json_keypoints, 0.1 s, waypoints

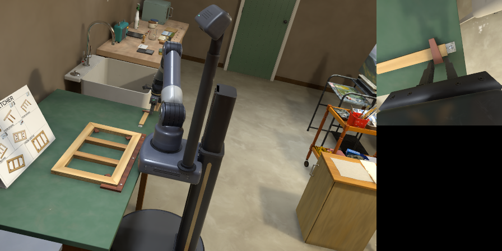R 217 -496 22, 7 0 -100, -1 -100 0, 29. Base. Camera -11 1493 1002, -1 -89 -46, -98 -9 20
{"arm": {"points": [207.7, -495.7, 141.8, 216.7, -471.1, 22.1, 216.4, -520.0, 22.1]}, "base": [0.0, 0.0, 0.000]}

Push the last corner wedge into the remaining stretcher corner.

{"arm": {"points": [207.6, -495.3, 142.0, 216.6, -485.4, 22.3, 216.4, -505.4, 22.4]}, "base": [0.1, 0.0, 0.001]}
